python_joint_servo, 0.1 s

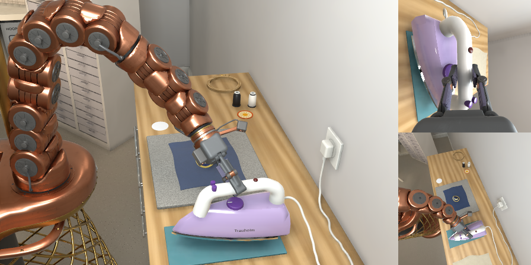R joints 14 5 6 30 81 -13 49, 557 -316 168, 43 -67 -60, -1 -67 74, 28. Torso joints 584. Camera 335 -1083 838, 14 83 -55, 99 -16 1
arm.servo_j([0.247, 0.084, 0.110, 0.527, 1.416, -0.231, 0.858])
arm.gripper.move(0.028)
torso.move(0.584)

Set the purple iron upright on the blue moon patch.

arm.servo_j([0.206, 0.075, 0.118, 0.530, 1.443, -0.245, 0.844])
arm.gripper.move(0.000)
